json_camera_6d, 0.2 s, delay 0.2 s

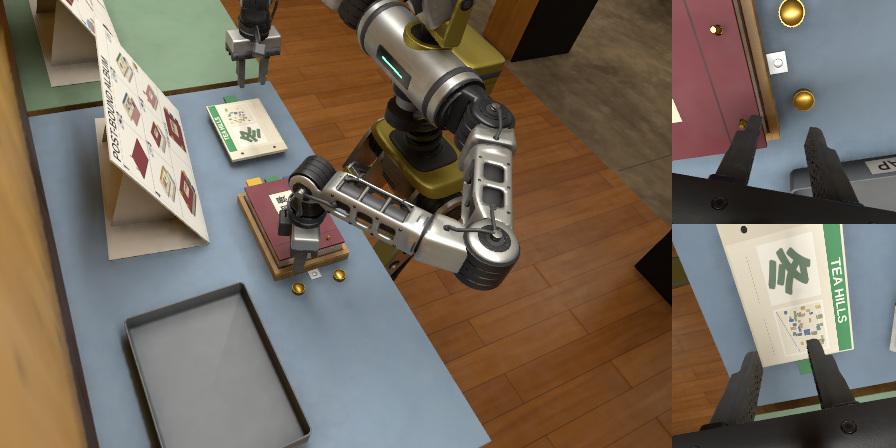R -195 -333 1240, -16 63 76, -89 25 -39, 40. L -71 60 1012, -17 63 76, 6 78 -63, 38. Base. Camera 906, 16 -63 -76
{"right": {"position": [-0.195, -0.333, 1.240], "rotation": [0.433, 0.736, -0.520, -0.887, 0.245, -0.390], "gripper": 0.040}, "left": {"position": [-0.071, 0.060, 1.012], "rotation": [0.985, 0.061, 0.163, 0.056, 0.778, -0.626], "gripper": 0.038}, "base": [0.000, 0.000, 0.000]}

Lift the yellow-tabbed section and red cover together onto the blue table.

{"right": {"position": [-0.195, -0.333, 1.240], "rotation": [0.433, 0.736, -0.520, -0.887, 0.246, -0.391], "gripper": 0.040}, "left": {"position": [-0.097, 0.014, 1.043], "rotation": [0.957, 0.289, -0.033, -0.241, 0.724, -0.646], "gripper": 0.038}, "base": [0.000, 0.000, 0.000]}
